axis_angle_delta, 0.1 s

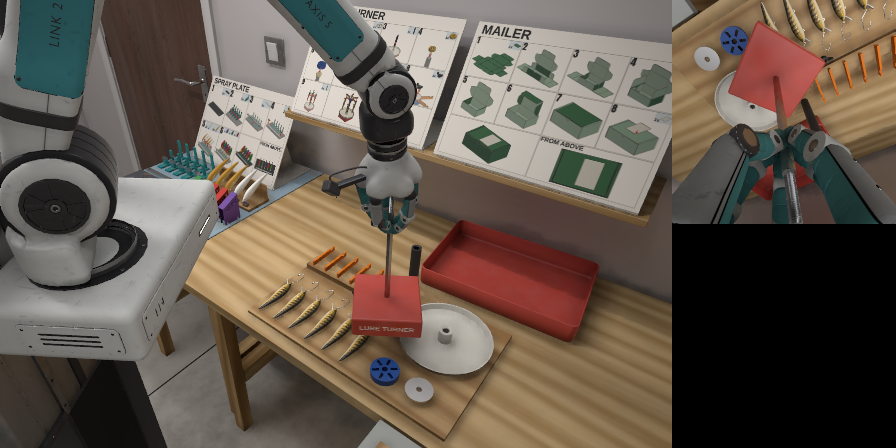R 464 212 1118, 8 15 -99, 43 88 17, 5, tips 0 -7 145, 8 -2 149, 7 9 146, -8 10 147, -9 -2 147. Base. Camera 420 -452 1561, -6 83 -56, 100 7 -1

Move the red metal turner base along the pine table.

position: -4.2 3.5 0.8; rotation: 0.11 0.06 0.99 3.5; gripper: 3.2; thumb: 0.0 2.6 -2.1; index: -4.1 1.2 -4.0; middle: -2.2 -3.1 -3.3; ring: 2.4 -3.1 -3.4; little: 3.9 1.1 -3.6
base: 0.0 0.0 0.0
